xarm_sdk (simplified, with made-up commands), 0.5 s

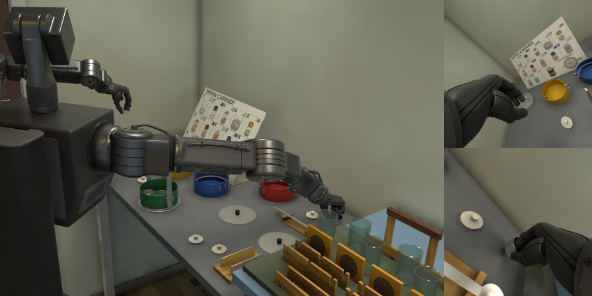R 563 -620 48, 5 -21 -98, 80 -57 16, 0, tips 13 35 104, 20 46 105, 6 46 105, -8 34 51, -18 34 46. L 623 137 300, 20 -4 -98, -96 21 -20, 12, tips 12 -27 105, 20 -51 105, 5 -51 105, -8 -33 56, -18 -32 50. Base. Camera -788 -715 820, 88 30 -38, 33 -94 2
right.set_servo_cartesian([563.2, -619.5, 47.8, 170.8, 8.0, 53.2])
right.set_gripper_position(0)
right.move_thumb(12.9, 35.2, 104.1)
right.move_index(19.7, 46.1, 105.3)
right.move_middle(6.3, 46.2, 105.0)
right.move_ring(-8.3, 33.9, 51.2)
right.move_little(-17.6, 33.8, 46.4)
left.set_servo_cartesian([622.9, 137.3, 300.0, -168.2, -0.1, -102.3])
left.set_gripper_position(124)
left.move_thumb(12.3, -27.0, 104.8)
left.move_index(19.8, -51.4, 105.2)
left.move_middle(5.2, -51.3, 105.2)
left.move_ring(-8.3, -33.4, 55.6)
left.move_little(-17.9, -32.4, 49.7)
base.move(0.0, 0.0, 0.0)

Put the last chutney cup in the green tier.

right.set_servo_cartesian([585.7, -495.7, 93.2, 170.7, 8.2, 61.3])
right.move_thumb(14.1, 51.2, 97.1)
right.move_index(18.0, 37.4, 101.8)
right.move_middle(5.0, 37.7, 100.9)
right.move_ring(-8.2, 34.8, 47.6)
right.move_little(-18.0, 34.7, 42.8)
left.set_servo_cartesian([622.8, 137.6, 300.1, -168.2, -0.1, -102.3])
left.set_gripper_position(127)
left.move_thumb(12.2, -27.0, 104.8)
left.move_ring(-8.3, -33.4, 55.8)
left.move_little(-17.4, -32.5, 49.2)
